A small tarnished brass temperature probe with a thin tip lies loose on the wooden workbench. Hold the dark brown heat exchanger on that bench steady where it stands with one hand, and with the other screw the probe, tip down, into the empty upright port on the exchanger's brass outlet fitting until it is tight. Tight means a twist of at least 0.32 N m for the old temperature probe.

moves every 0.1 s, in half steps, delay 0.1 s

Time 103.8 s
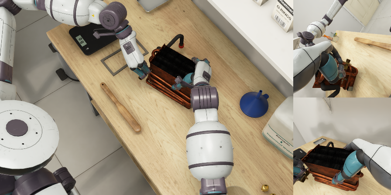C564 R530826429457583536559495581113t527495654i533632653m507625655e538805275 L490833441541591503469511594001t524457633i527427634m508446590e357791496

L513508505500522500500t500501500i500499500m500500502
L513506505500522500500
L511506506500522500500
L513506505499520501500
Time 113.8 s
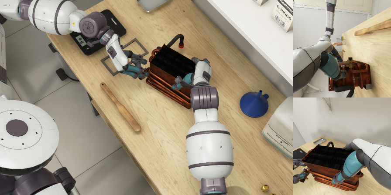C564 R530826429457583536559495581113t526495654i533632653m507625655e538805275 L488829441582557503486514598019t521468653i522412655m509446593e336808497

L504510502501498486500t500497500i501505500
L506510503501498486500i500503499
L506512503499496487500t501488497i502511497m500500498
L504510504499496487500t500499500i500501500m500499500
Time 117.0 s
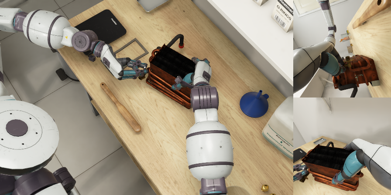C564 R530826429457583536559495581113t526495654i533632653m507625655e538805275 L488831440596527511484517597000t519452652i524430655m509447590e326821495

Lm500500496
Li506530486m500500496
hold
Lt507471488m500500496
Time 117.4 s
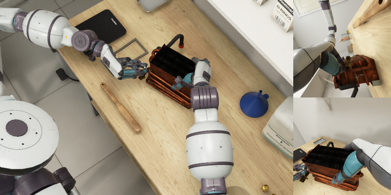C564 R530826429457583536559495581113t526495654i533632653m507625655e538805275 L488831440596526511484517597000t519452652i524431654m509446584e326821495

hold
Lm500500497
Lt507471487m500499498
hold
Lm500498498
hold
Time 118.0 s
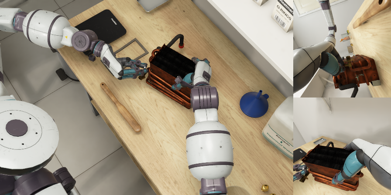C564 R530826429457583536559495581113t526495654i533632653m507625655e538805275 L488831440596526511484517597000t520452652i524431655m509444579e326821495

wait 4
Lt508471487
hold
hold
hold
L506510503t505485495i503516494
Lt499500500i500501500
Lt500501500i500499500
hold
Lt501500499i500500499
L507506505i500500499
Lt502504500i500496500m500500501
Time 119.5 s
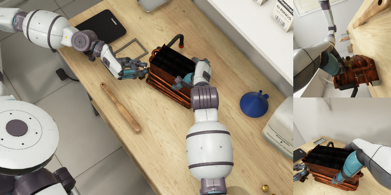C564 R530826429457583536559495581113t526495654i533632653m507625655e538805275 L488831440596527511484517597000t518454653i524428655m509444578e326821495

Lt503507500i499494500m500500502
Lt503507501i499494500m500502508
Lt501504501i499498500m500504508
Lt500501501m500501508
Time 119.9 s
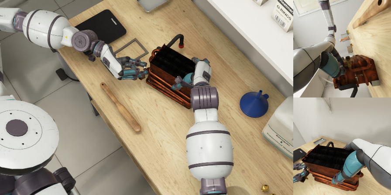C564 R530826429457583536559495581113t526495654i533632653m507625655e538805275 L488832440596527511484517597006t521460652i523423654m509445582e326820495

Lt500499500m499499505
Lt500499500i500501500m499498505
Lm500500503
Lm500500502
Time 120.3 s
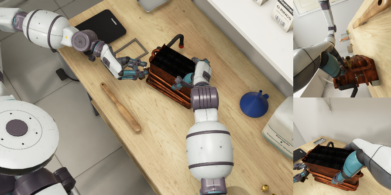C564 R530826429457583536559495581113t526495654i533632653m507625655e538805275 L488831440596527511484517597007t521461653i523423655m508446590e326820495

Lm500500501
hold
Le500492500
Le500482500
Le500476500
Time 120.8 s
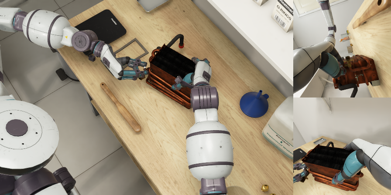C564 R530826429457583536559495581113t526495654i533632653m507625655e538805275 L488831440596527511484517597006t521461653i524423655m508446593e326820495

Le500476500
Le500474500
L507506505
Re503516506 Le500478500
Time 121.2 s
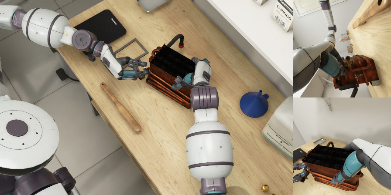C564 R530826429457583536559495581113t527495654i533632653m507625655e538805275 L488831440596527511484517597006t521461653i524423655m508446593e326815495

hold
Re503514506 Le501474499
L505508506
Re503514506 Le500474497
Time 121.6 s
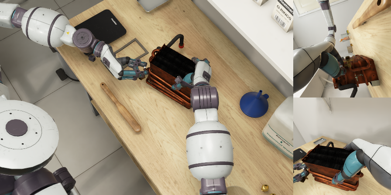C564 R530826429457583536559495581113t526495654i533632653m507625655e538805275 L488831440596526511484518597006t521461653i524423655m508446593e327811495

hold
Re503514506 Le503476497
hold
Le499480499
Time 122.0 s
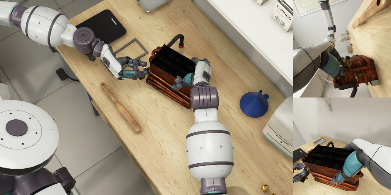C564 R530826429457583536559495581113t527495654i533632653m507625655e538804275 L488831440596526511484518597006t521461653i524423655m508446593e327807494

hold
hold
hold
L507508502501490501500
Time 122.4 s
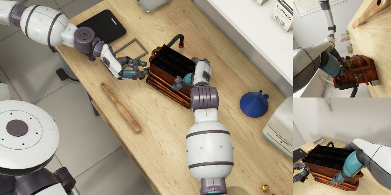C564 R530826429457583536559495581113t526495654i533632653m507625655e538804275 L488831440596526511484518597006t521461653i524423655m508446593e327804494

L506508500501480501500
L506506497499474501500
L506508500499474501500
L507508499500474500500
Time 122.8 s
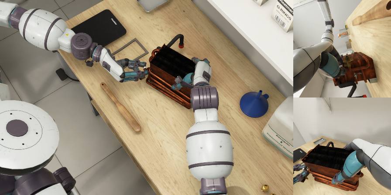C564 R530826429457583536559495581113t526495654i533632653m507625655e538804275 L488832440593527524470518594007t521461653i523423655m508446593e327805494

L508508500500474500500
L511508503500474500500e522502507
L513508505500476500500e529494506
L512508508i500502500
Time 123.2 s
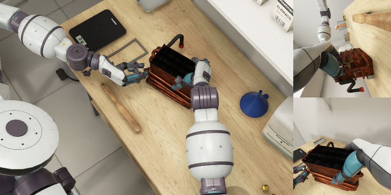C564 R530826429457583536559495581113t526495654i533632653m507625655e538804275 L487832439587527541454518587007t521461653i523421655m508446593e330807495

L512508510499494501500
L512508513i500502500
Li500503500
L514508512501500501500
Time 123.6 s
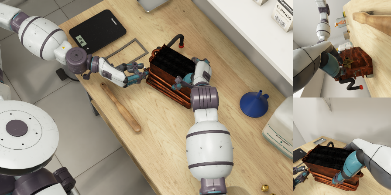C564 R530826429457583536559495581113t526495654i533632653m507625655e538804275 L487832439586527544451518585007t521461653i523421655m508446593e331807496

L512508513501510501500i500504499
L511508515501520501500
L511508515499522501500
L512508513499518501500t500498500i501504500
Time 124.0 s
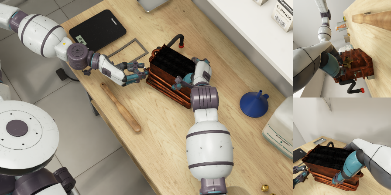C564 R530826429457583536559495581113t526495654i533632653m507625655e538804275 L487832439590526536459517590006t521461653i524424655m508446593e329807495

L511506509499512501500t500495500i500504500
Lt500495500i500498500
Lt500495500
Lt500499500i500500501
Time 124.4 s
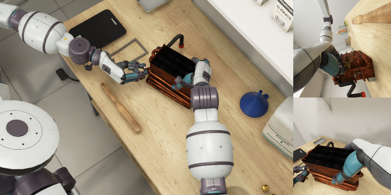C564 R530826429457583536559495581113t526495654i533632653m507625655e538804275 L488832440592527529466518592001t521457653i524427654m508446593e327807495

Lt501489496i502512497m500500498
Lt502478491i504524491m500501496
Lt504470487i506531485
Lm500500496
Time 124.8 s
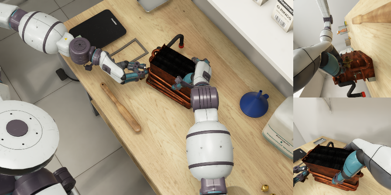C564 R530826429457583536559495581113t526495654i533632653m507625655e538804275 L488832440592527529466518592000t521455652i524429654m508446590e327807495

Li505529487m500500496
Lm500500496
Li505529487m500500496
hold
